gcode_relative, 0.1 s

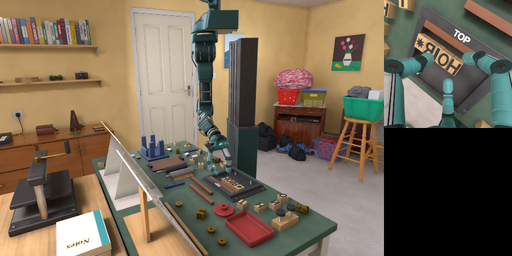R 48 288 73, -14 41 -90, 33 -84 -43, 51, tips 0 -34 152, 30 17 153, -29 17 152. Base. Camera 285 1223 526, -10 -96 -26, -99 11 -3

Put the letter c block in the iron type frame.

G91 G1 X22.5 Y-2.6 Z13.8 A-0.4 B-1.7 C-3.3 S52.2
